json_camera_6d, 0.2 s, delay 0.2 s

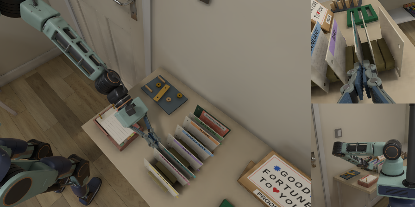R 7 151 617, 60 79 13, -70 59 -41, 2. Base. Camera 676, 2 -52 -86
{"arm": {"position": [0.007, 0.151, 0.617], "rotation": [0.399, -0.156, -0.904, -0.697, 0.589, -0.409], "gripper": 0.002}, "base": [0.000, 0.000, 0.000]}

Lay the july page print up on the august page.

{"arm": {"position": [-0.034, 0.094, 0.603], "rotation": [0.405, -0.174, -0.898, -0.693, 0.582, -0.425], "gripper": 0.000}, "base": [0.000, 0.000, 0.000]}
